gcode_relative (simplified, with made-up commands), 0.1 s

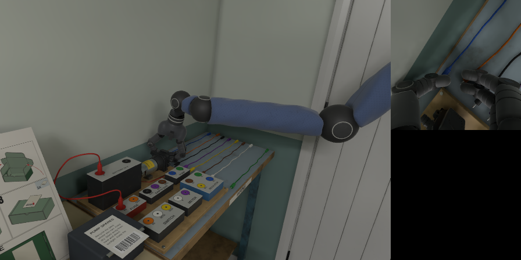R 988 -402 835, 25 -18 -95, -96 -18 -21, 19, tips 0 -22 158, 15 20 160, -15 20 160. Base. Camera 743 553 1304, 12 -94 -33, -98 -16 8

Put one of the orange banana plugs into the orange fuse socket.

G91 G1 X-0.4 Y0.0 Z6.1 A0.3 B0.0 C-0.8 S21.4
